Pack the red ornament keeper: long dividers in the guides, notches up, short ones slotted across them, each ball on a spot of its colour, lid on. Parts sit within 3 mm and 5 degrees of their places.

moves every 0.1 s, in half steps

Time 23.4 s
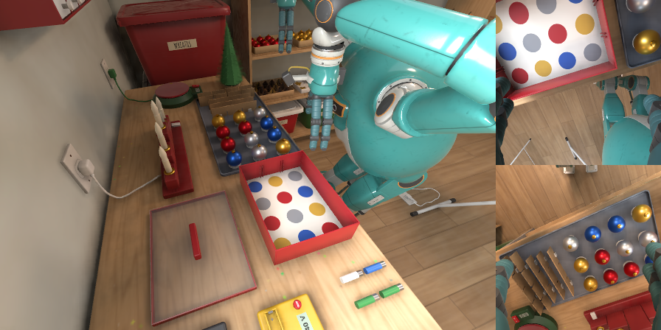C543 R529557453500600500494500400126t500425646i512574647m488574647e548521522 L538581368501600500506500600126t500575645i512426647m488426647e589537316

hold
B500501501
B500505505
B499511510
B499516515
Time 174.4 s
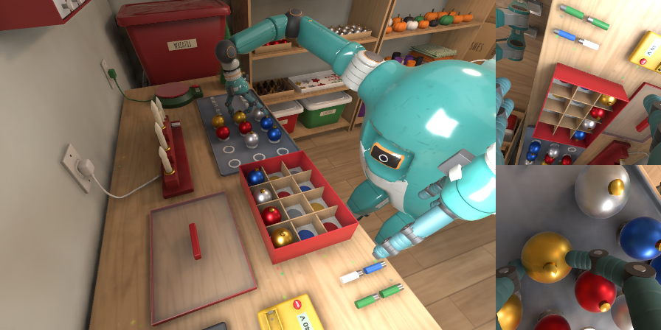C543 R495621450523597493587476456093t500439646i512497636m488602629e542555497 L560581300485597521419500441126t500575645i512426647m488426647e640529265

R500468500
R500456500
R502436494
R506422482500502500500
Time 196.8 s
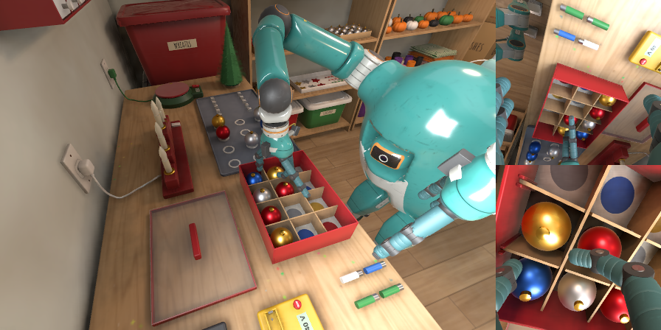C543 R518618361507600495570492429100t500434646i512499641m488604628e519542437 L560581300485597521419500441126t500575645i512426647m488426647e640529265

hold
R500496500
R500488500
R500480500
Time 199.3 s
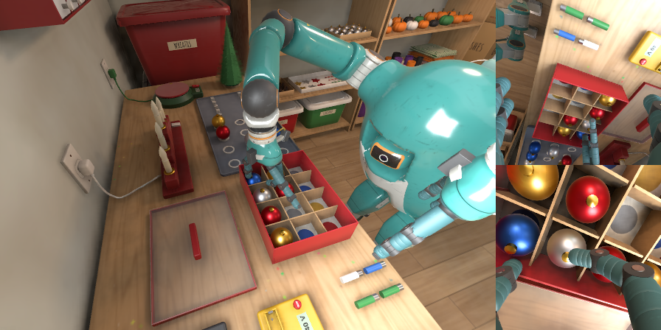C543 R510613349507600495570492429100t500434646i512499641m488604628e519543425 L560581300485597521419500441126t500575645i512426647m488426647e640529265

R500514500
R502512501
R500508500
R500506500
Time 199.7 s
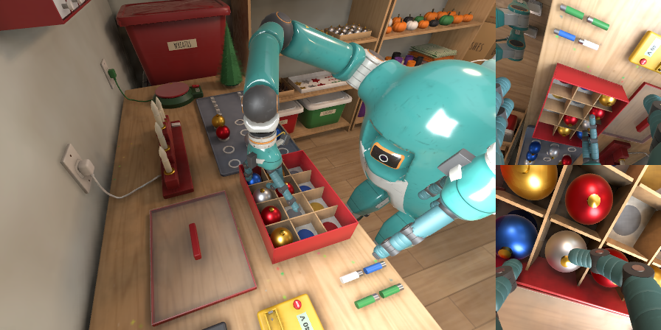C543 R510616349507600495570492429100t500434646i512499641m488604628e519544425 L560581300485597521419500441126t500575645i512426647m488426647e640529265

R500504500
R502504501
hold
hold
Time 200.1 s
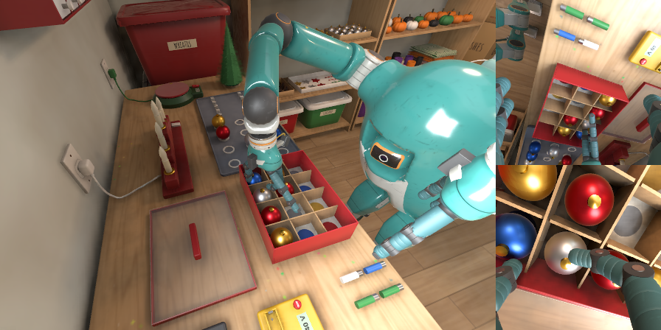C543 R510617349507600495570492429100t500434646i512499641m488604628e518545425 L560581300485597521419500441126t500575645i512426647m488426647e640529265

R502500501
R503500502
R505498504
hold
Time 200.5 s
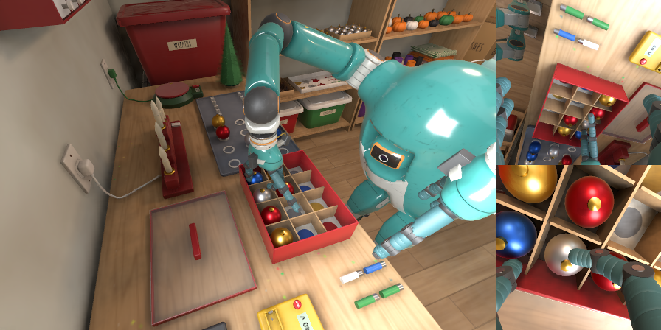C543 R511617350507600495570492429100t500434646i512499641m488604628e518545425 L560581300485597521419500441126t500575645i512426647m488426647e640529265

R503500502
R503500502
R502500504
R502500504
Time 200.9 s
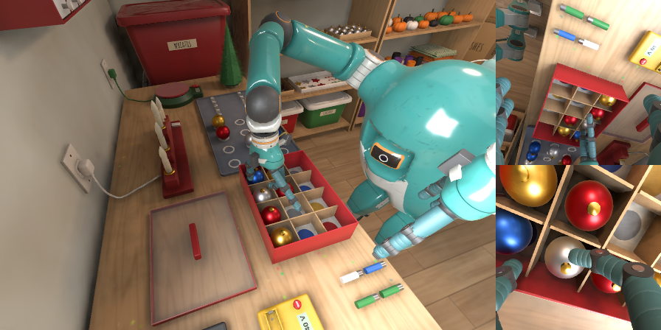C543 R511616350507600495570492429100t500434646i512499641m488604628e518544426 L560581300485597521419500441126t500575645i512426647m488426647e640529265

R503500502
R503498502
hold
R503500502
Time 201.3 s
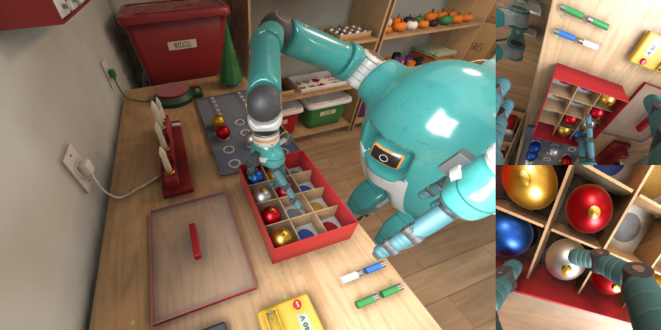C543 R512616351507600495570492429100t500434646i512499641m488604628e518544427 L560581300485597521419500441126t500575645i512426647m488426647e640529265

R503500502
R502498501
R500496500
R500496500
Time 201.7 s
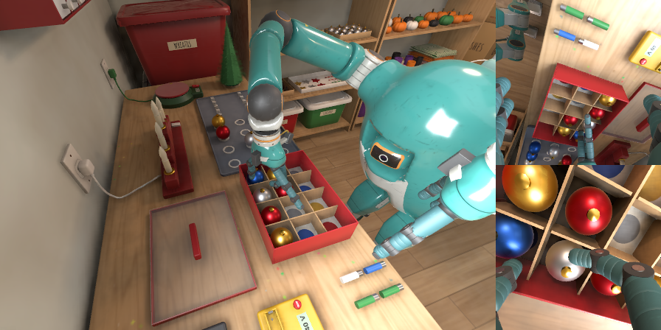C543 R512616351507600495570492429100t500434646i512499641m488604628e518544427 L560581300485597521419500441126t500575645i512426647m488426647e640529265

R500494500
R500488500
R500480500
R499474504
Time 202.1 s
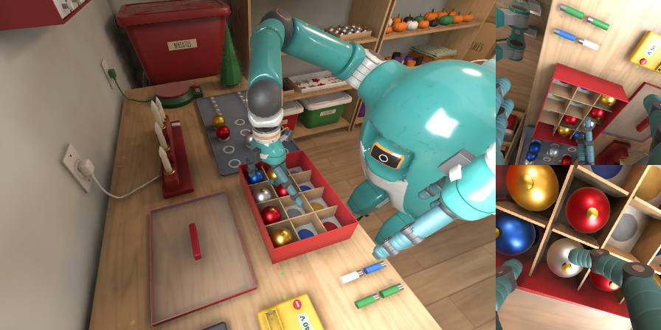C543 R512613351507600495570492429100t500434646i512499641m488604628e519543427 L560581300485597521419500441126t500575645i512426647m488426647e640529265

R498474509e507484508
R490478527e506482525
R481480546
R480482547
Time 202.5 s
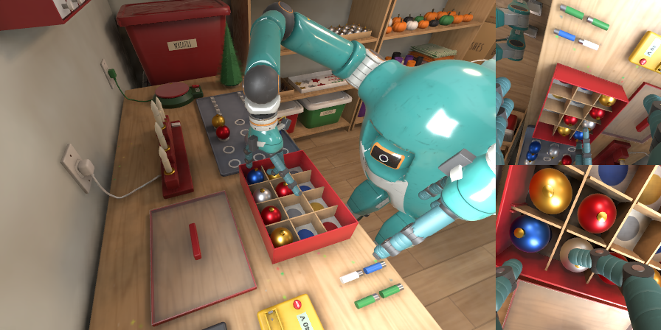C543 R510608357507600495570492429100t500434646i512499641m488604628e520540433 L560581300485597521419500441126t500575645i512426647m488426647e640529265

R483486540
R492492521
R497498508
hold
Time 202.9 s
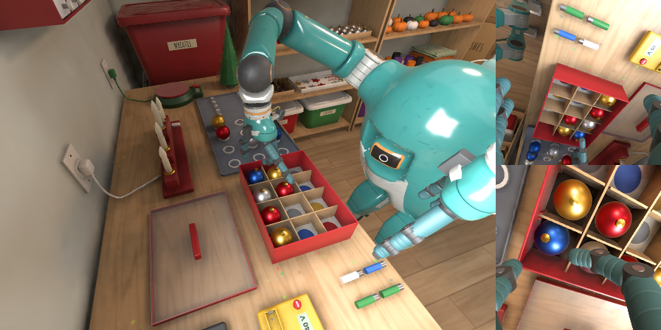C543 R508606362507600495570491429100t500434646i512499641m488604628e520540438 L560581300485597521419500441126t500575645i512426647m488426647e640529265

hold
hold
Rt500514502i500514506
Rt500522504
Rt500521503i500513505
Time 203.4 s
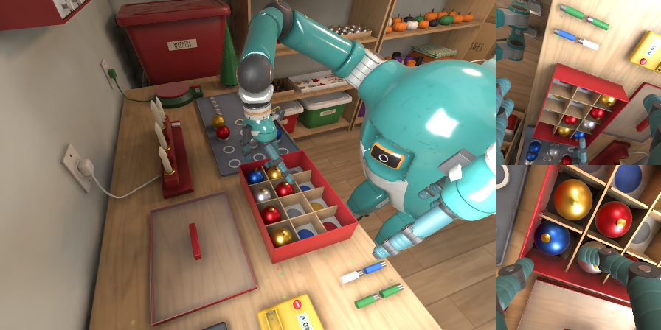C543 R508606362507600495570492429090t500449648i512510646m488604628e520540438 L560581300485597521419500441126t500575645i512426647m488426647e640529265

Rt500515501
Rt500509499
Rt500507498
Rt500506498
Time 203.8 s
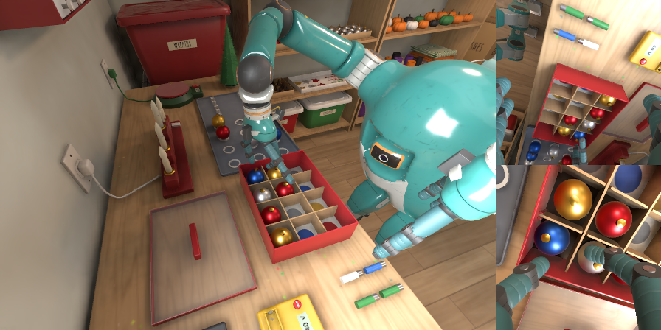C543 R508606362507600495570492429079t500462648i512514647m488604628e520540438 L560581300485597521419500441126t500575645i512426647m488426647e640529265

Rt500506498
hold
Rt500503499
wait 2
R499496502499504502500
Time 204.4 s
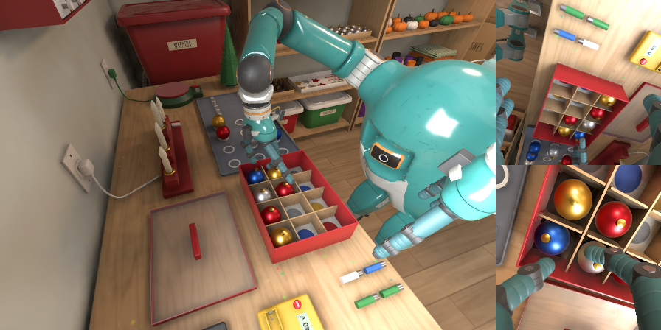C543 R508606362507600495570492429074t500468646i512514647m488604628e520540438 L560581300485597521419500441126t500575645i512426647m488426647e640529265

R498494503500510503500
R499494504500522503500
R499498504501530506500
R496498505500534507500e511482506
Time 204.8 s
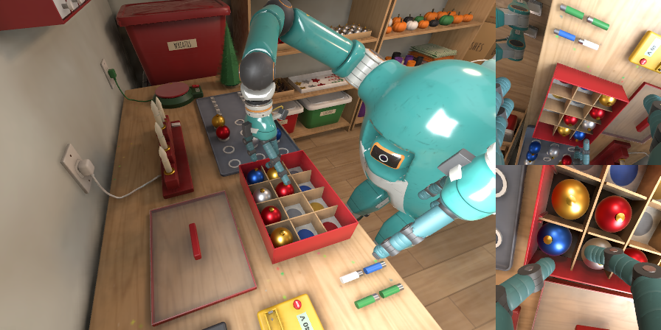C543 R507605363504600495559494420074t500468646i512514647m488604628e521538439 L560581300485597521419500441126t500575645i512426647m488426647e640529265

R496500505498536506500
R498500506498536506500
R498500506500536507500
R496498505501536506500
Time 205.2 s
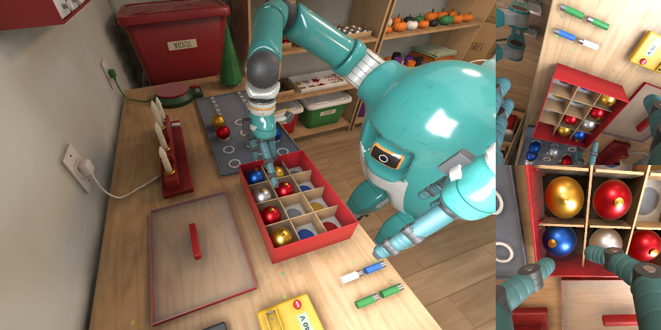C543 R506605364497600494536495407074t500468646i512514647m488604628e523535440 L560581300485597521419500441126t500575645i512426647m488426647e640530265

R498500503501536506500e510482497
R498500503500536507500
R496500505500536507500
R496502505498536506500
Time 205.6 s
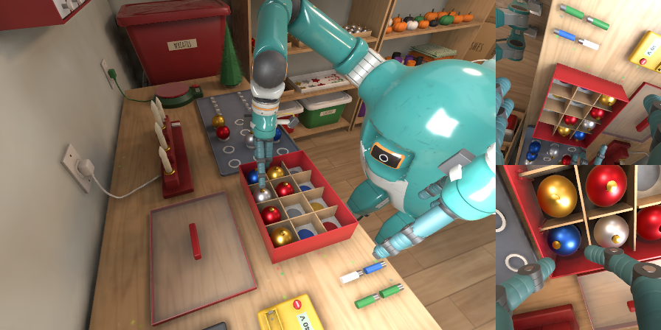C543 R506605365491599496510497401074t500468646i512514647m488604628e524532440 L560581300485597521419500441126t500575645i512426647m488426647e640529265

R496500505498536506500e512484494
R498498506501536506500
R499500504501536506500
R498500503500536507500
